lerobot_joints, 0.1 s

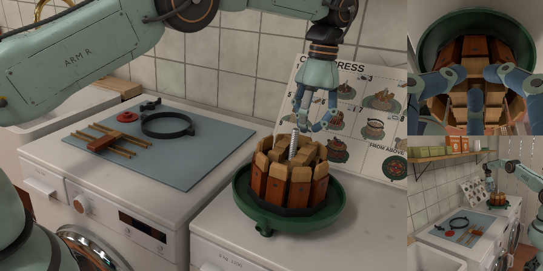R joints 27 55 42 -2 86 94, 563 -308 182, -17 0 -99, -51 -86 9, 21, tips 0 -18 147, 16 9 147, -16 9 146. Torso joints 313. Base. Camera -161 -502 523, 74 49 -46, 55 -83 1
{"j1.pos": 27.0, "j2.pos": 55.5, "j3.pos": 42.4, "j4.pos": -2.2, "j5.pos": 86.4, "j6.pos": 94.4, "grip.pos": 14, "thumb_x.pos": 0.0, "thumb_y.pos": -18.4, "thumb_z.pos": 146.5, "index_x.pos": 15.6, "index_y.pos": 9.0, "index_z.pos": 146.7, "middle_x.pos": -15.9, "middle_y.pos": 9.3, "middle_z.pos": 146.4, "t1.pos": 312.6, "forward.pos": 0.0, "left.pos": 0.0, "turn_left.pos": 0.0}

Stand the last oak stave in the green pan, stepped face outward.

{"j1.pos": 27.0, "j2.pos": 55.5, "j3.pos": 42.4, "j4.pos": -2.2, "j5.pos": 86.5, "j6.pos": 94.4, "grip.pos": 14, "thumb_x.pos": 0.0, "thumb_y.pos": -17.9, "thumb_z.pos": 146.8, "index_x.pos": 15.9, "index_y.pos": 9.2, "index_z.pos": 146.9, "middle_x.pos": -16.3, "middle_y.pos": 9.7, "middle_z.pos": 146.8, "t1.pos": 312.6, "forward.pos": 0.0, "left.pos": 0.0, "turn_left.pos": 0.0}
